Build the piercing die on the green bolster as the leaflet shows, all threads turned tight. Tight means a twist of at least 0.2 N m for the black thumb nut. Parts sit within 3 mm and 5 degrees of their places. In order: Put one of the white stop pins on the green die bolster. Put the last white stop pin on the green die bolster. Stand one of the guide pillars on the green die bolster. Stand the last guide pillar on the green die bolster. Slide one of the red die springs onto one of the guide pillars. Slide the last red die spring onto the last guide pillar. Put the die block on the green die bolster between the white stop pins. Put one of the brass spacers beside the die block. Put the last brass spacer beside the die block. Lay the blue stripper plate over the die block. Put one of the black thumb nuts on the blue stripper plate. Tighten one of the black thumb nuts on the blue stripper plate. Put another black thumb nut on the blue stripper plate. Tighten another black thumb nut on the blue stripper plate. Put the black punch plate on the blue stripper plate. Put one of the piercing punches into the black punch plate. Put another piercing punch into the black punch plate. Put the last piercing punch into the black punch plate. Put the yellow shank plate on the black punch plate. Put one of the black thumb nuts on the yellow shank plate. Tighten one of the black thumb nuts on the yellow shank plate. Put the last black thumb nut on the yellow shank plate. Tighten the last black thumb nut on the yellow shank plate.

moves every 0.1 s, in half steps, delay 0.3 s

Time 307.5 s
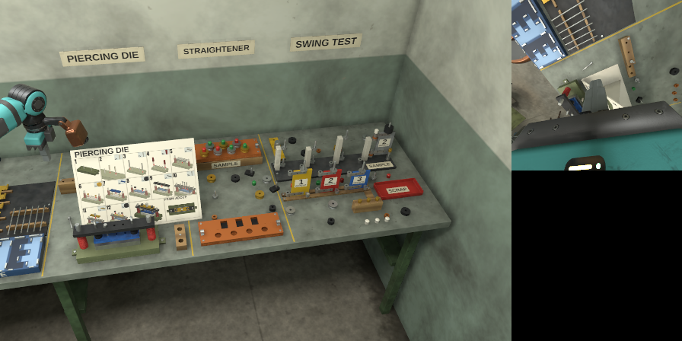C541 R337757552500600500499500600000

R502520496502514493500
R506542494500528486500
R507560490498540480500
R510564490496544479528
R510566490496544479500
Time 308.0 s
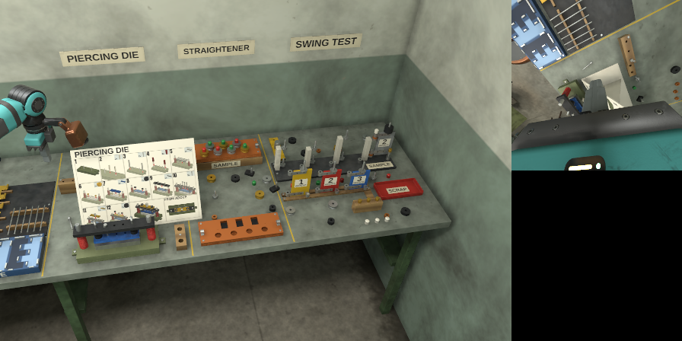C541 R337758552501600500503500600000

R510566487495544477500
R510566487493544479500
R509566486491544479500
R510566487491544479500
R507568487489544480500
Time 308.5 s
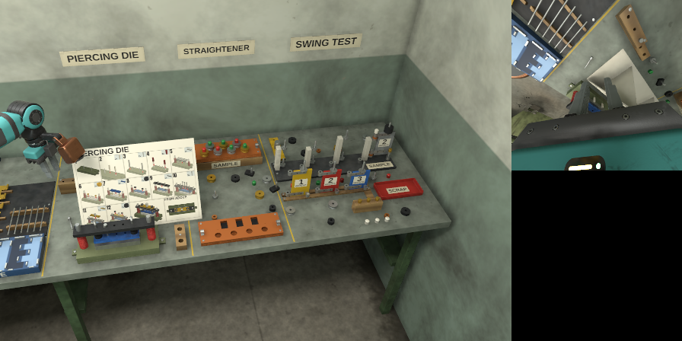C541 R339772550515599494533500594028

R507566487488544481500
R507566485486544483500
R507566485486544483500
R505566485485544484500
R503566486483544486500
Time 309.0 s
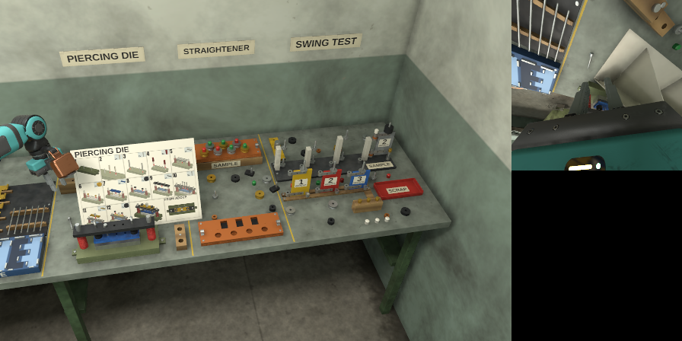C541 R341786548525595481561500580028

R503564486483544486500
R500564486482544487500
R500560486482542490500
R499542490486530491500
R500522494
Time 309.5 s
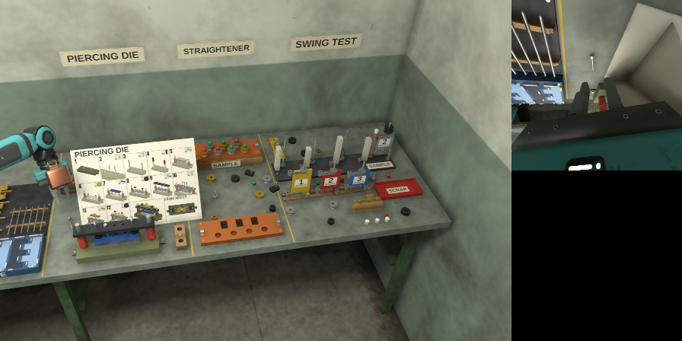C541 R342800546526589463582500557028

hold
hold
hold
hold
hold
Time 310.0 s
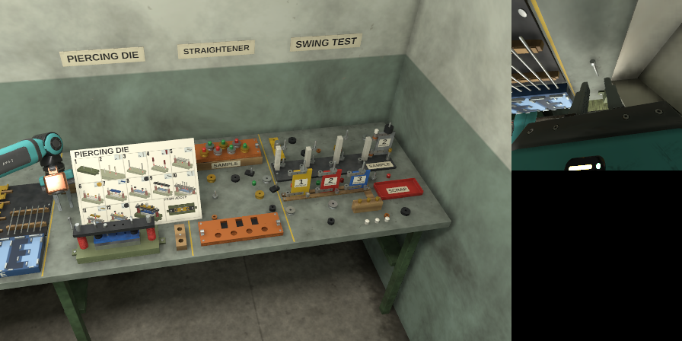C541 R343807544523585452590500543028

R497500497
R497504497
R499508496501500501500
R500510497
R500512497
R499512499499498501500
R497512497
R497512497
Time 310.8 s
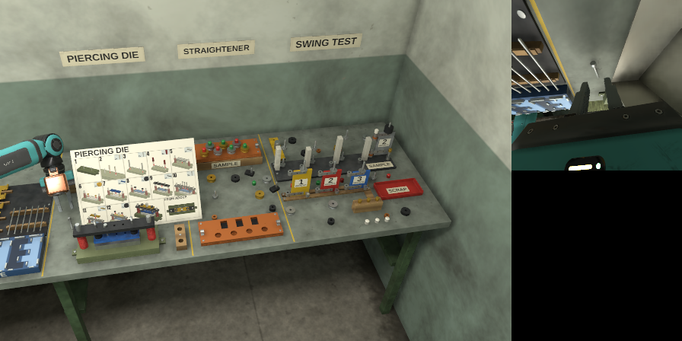C541 R343809544523585452590500543028

R499512496
R500512497
R499514499
R499514499
R499512499
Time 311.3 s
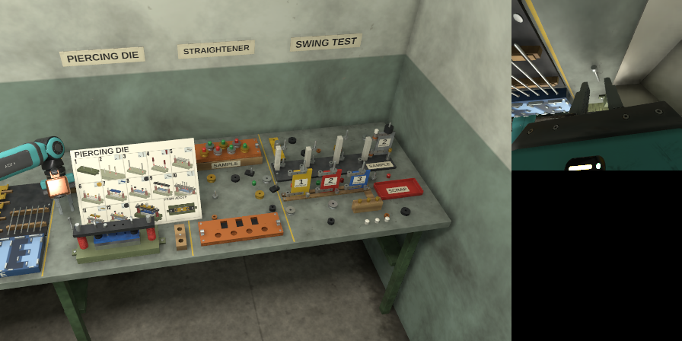C541 R343812544522585452590501544028

R499512499
R499512499
R499512499
R499512499
R499512499
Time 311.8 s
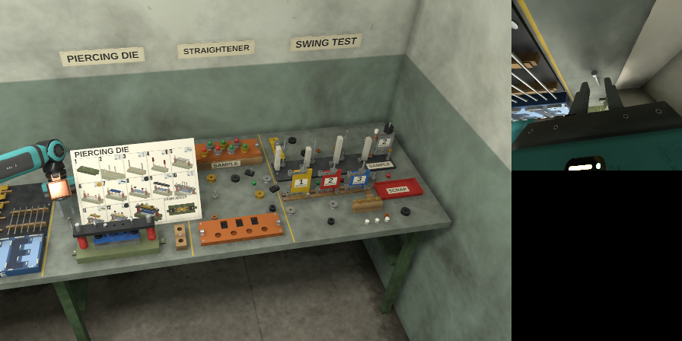C541 R343815544522585452590501544028

R499512499
R497512497
R497510497
hold
hold
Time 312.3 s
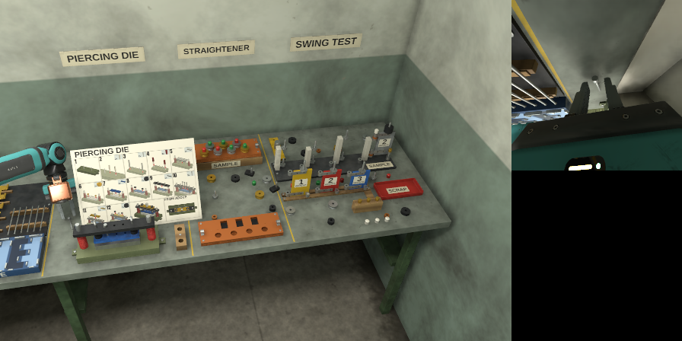C541 R343818544522585452590501544028

hold
R499498499500500500472
hold
hold
hold
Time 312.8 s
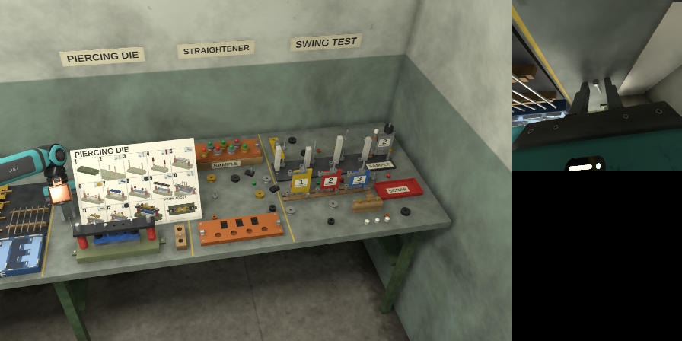C541 R343820544522585452590501544028

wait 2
R499468499507500502500
R497438497513500505500
R492406491524500510500
R485390481532498516500
R482384467541498519500
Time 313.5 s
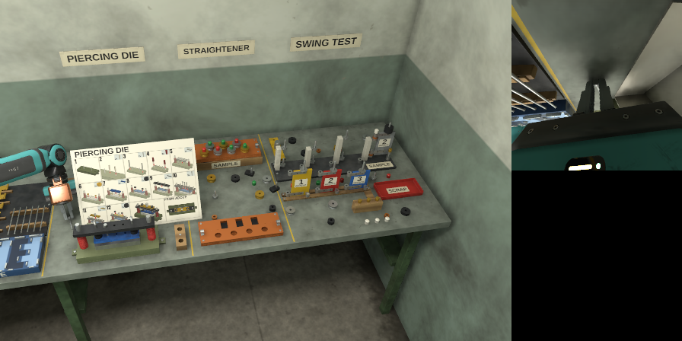C541 R343819544522585452590501544011

R483384456543498522500
R487390440543498522500
R494398431543496522500
R506408419543496522500
R520418414543498522500
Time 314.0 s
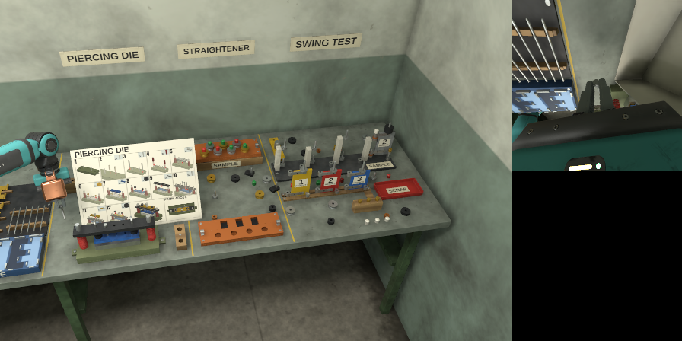C541 R340799540513595472590501545011

R537428412543498522500
R551438412542498521500
R565448415542498521500
R577456421542498521500
R589464428541498522500
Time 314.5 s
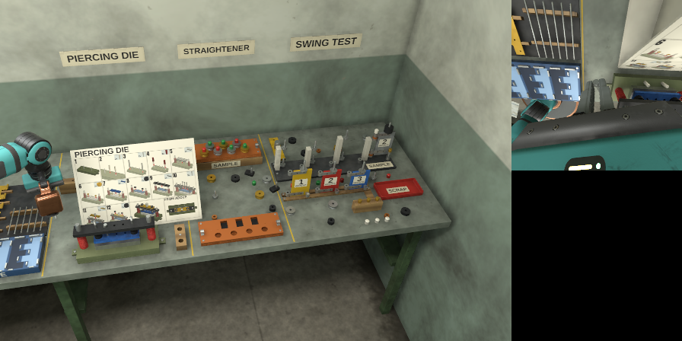C541 R342781525497600503588501547011

R599472438541498522500
R607480450542498523500
R613486461542498523500
R618492478542498523500
R620500495543498522500
